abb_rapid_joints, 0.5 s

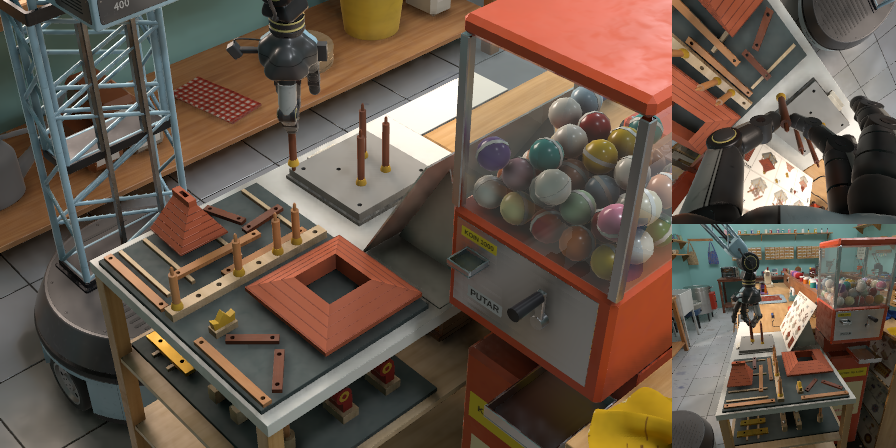R joints 30 35 34 113 -25 43 -114, 643 -22 1051, -5 4 -100, -68 73 6, 7, tips 0 -15 175, 30 95 176, 0 15 177, -30 98 175. Torso joints 622. Camera 1872 -1013 2041, -59 52 -62, 68 74 -2
MoveAbsJ [30.0,34.6,34.0,113.2,-24.5,42.7,-114.4], vmax, fine, tool0;
g_MoveTo 6.9;
Set_thumb [0.0,-15.0,174.9];
Set_index [30.3,94.7,176.1];
Set_middle [0.0,15.2,177.3];
Set_ring [-30.3,97.9,174.9];
Set_torso [621.7];

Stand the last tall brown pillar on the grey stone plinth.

MoveAbsJ [19.2,35.7,33.5,114.5,-25.1,40.0,-103.3], vmax, fine, tool0;
g_MoveTo 0.0;
Set_thumb [0.0,1.6,167.1];
Set_index [30.3,94.4,176.2];
Set_middle [0.0,-11.8,164.3];
Set_ring [-30.3,94.4,176.6];
